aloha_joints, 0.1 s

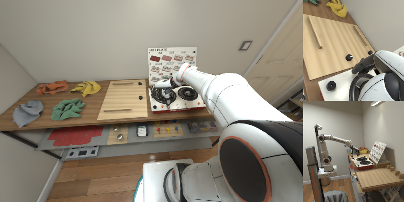R joints 8 -11 123 21 53 -78, 521 39 119, 0 -2 -100, 81 59 -1, 124, tips 22 -5 177, 34 139 178, 9 143 178, -14 57 94, -30 55 85. Torso joints 432. Base. Head -5 45. Camera 21 149 621, 70 -6 -71, -9 -100 0
[0.142, -0.187, 2.138, 0.366, 0.919, -1.365, 0.91, 0.022, -0.005, 0.177, 0.034, 0.139, 0.178, 0.009, 0.143, 0.178, -0.014, 0.057, 0.094, -0.030, 0.055, 0.085, 0.432, 0.000, 0.000, 0.000, -0.087, 0.787]

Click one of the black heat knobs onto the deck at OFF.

[0.013, -0.122, 2.055, 0.256, 0.789, -1.039, 0.77, 0.022, 0.005, 0.176, 0.034, 0.127, 0.178, 0.009, 0.130, 0.178, -0.014, 0.057, 0.094, -0.030, 0.056, 0.085, 0.432, 0.000, 0.000, 0.000, -0.087, 0.784]
